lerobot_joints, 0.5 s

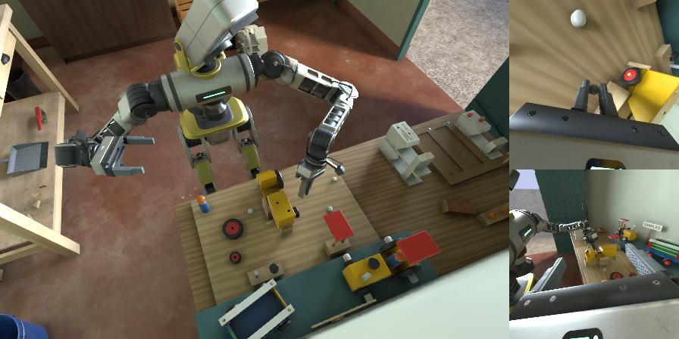R joints -15 47 53 132 -42 76 -50, 276 -247 308, 32 94 -7, 93 -30 21, 110. L joints 42 57 -43 120 -110 76 75, 439 190 65, 32 -36 -88, 36 -81 46, 18. Torso joints 369. Base. Camera 809 -86 918, -52 15 -84, 34 94 -5
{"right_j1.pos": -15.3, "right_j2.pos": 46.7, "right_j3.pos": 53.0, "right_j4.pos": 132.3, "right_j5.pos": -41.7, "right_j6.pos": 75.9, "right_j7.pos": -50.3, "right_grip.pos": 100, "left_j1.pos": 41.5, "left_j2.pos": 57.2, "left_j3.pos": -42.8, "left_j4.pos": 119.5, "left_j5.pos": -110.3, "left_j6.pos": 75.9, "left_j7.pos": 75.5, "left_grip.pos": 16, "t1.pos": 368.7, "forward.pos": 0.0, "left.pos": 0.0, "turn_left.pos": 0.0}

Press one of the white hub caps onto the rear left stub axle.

{"right_j1.pos": -15.3, "right_j2.pos": 46.7, "right_j3.pos": 53.0, "right_j4.pos": 132.4, "right_j5.pos": -41.7, "right_j6.pos": 76.0, "right_j7.pos": -50.3, "right_grip.pos": 100, "left_j1.pos": 32.9, "left_j2.pos": 62.1, "left_j3.pos": -34.7, "left_j4.pos": 115.1, "left_j5.pos": -82.6, "left_j6.pos": 70.9, "left_j7.pos": 101.7, "left_grip.pos": 8, "t1.pos": 369.0, "forward.pos": 0.0, "left.pos": 0.0, "turn_left.pos": 0.0}
